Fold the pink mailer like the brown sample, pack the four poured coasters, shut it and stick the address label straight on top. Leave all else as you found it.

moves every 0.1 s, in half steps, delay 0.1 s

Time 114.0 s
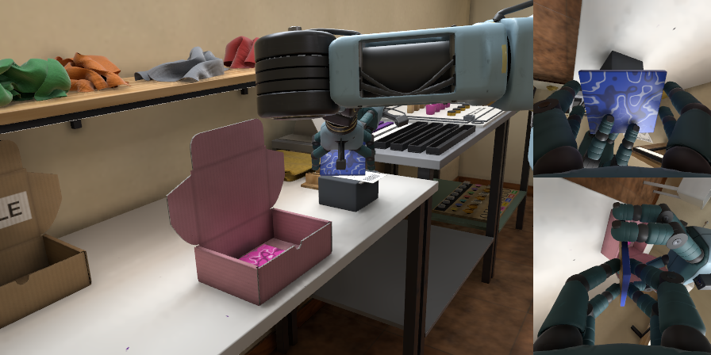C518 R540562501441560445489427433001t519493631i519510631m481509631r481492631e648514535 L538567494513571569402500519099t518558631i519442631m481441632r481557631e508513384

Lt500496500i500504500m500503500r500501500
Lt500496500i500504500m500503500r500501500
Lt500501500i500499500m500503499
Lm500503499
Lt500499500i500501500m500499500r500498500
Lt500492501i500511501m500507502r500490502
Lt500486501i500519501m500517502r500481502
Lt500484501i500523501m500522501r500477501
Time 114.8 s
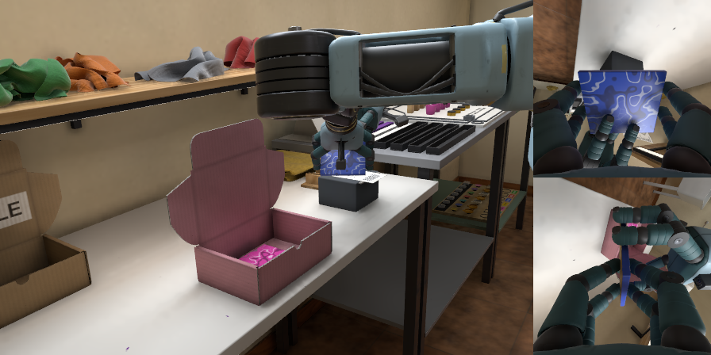C518 R540562501441560445489427433001t519493631i519510631m481509631r481492631e648514535 L538567494513571569402500519092t518554631i519446631m481446631r481555631e508513384

Li500523501m500521501r500478501
Rt500511495i500481490
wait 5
R502498499t500506498i500490496m500489496r500510496
R504496501t499500500i500501500m500501500r500501500 L501500498
R504494501t500498500i500502500m500502500r500498500
R509490506t500496500i500504500m500504500r500496500
R531468525t500489499i500510499m500509499r500490499
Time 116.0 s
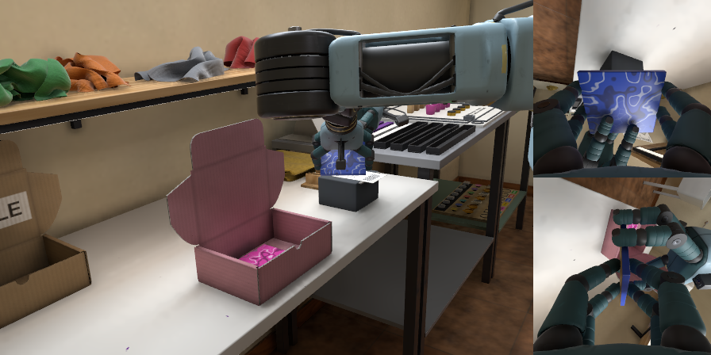C518 R540561501441560445489427433005t518491631i519512631m481511632r481490631e648514535 L538567494513571569402500519089t518553631i519447631m481447632r481553632e508513384

R553450551502500499500t500488499i500509500r500489499 L496500493498496499500
R567452590514508495500t500492500i500505500r500492500 L472502464481476493500e497484487
R571468624526516488500r500497500e547482494 L443506433464452486500e496472474
R562492649535522484500e547476494 L417512408449432480500e498466468
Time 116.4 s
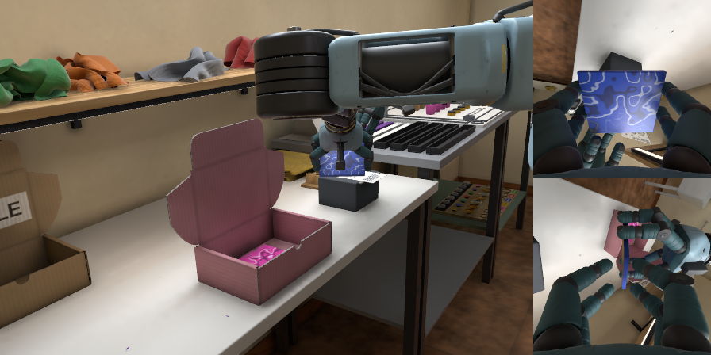C518 R547556508441561447487428431024t519480631i519520631m481519631r481480631e655513535 L537568493512572568401501516089t518553631i519447631m481447632r481553632e508513383

R551510660538524481500e528480495 L403514396444422479500e499470473
R537526667541526480500 L398514392440420478500e500472477
R525536670542526480500 L397516390438420477500e501474488
R521542671543528478500 L397514390435418479500
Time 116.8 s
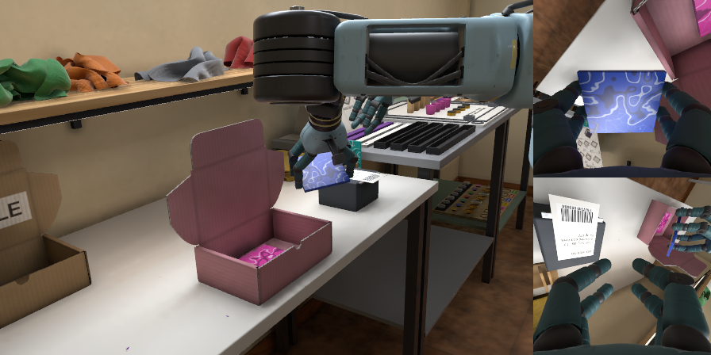C518 R555557533442574467473444422024t519479631i519520631m481520631r481480631e662509534 L523570477499588547403511476089t518553631i519447631m481447632r481553632e508508378

R517544670543528478500 L398518392437420479500
R517544670543528478500 L406530401443428481500
R515546670544528481500 L415550414453440483500
R515548671544528481500e433500503 L436584438468460489500
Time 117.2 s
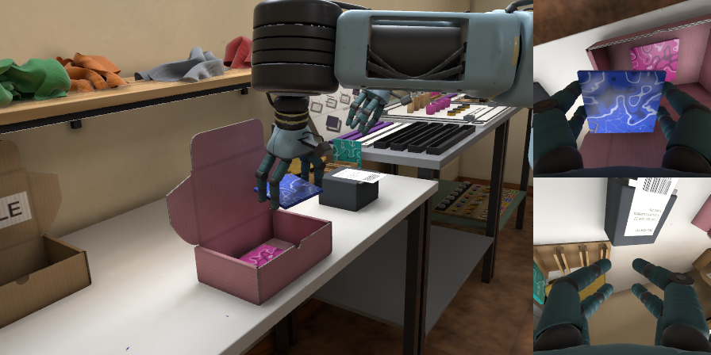C518 R558564560448585492457466417024t519479631i519520631m481520631r481480631e657509535 L506574461497599514424507435089t518553631i519447631m481447632r481553632e508506377

R514546667544526481500 L455610459
R514540651540524482500 L475618477e501548519
R512532625535520484500 L489606489e503540521
R510520581523514490500 L498584493
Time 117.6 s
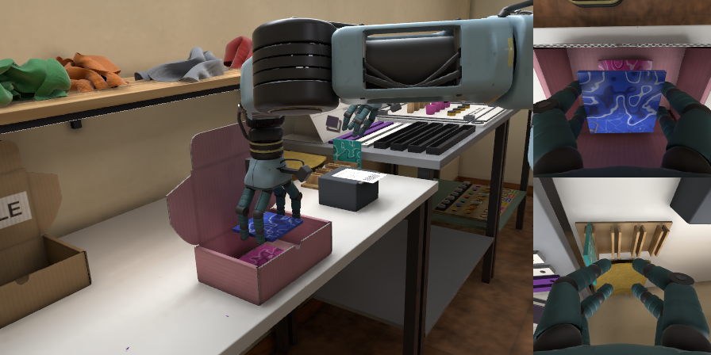C518 R560571587458589517443489419024t519479631i519520631m481520631r481480631e647510535 L497589453500600500436500423089t518553631i519447631m481447632r481553632e508512379

L499562496
R504502516 L501538496
R501500504504502499500 Lt500489501i500518501m500515501r500485501
Lt500496501i500506501m500505501r500495501
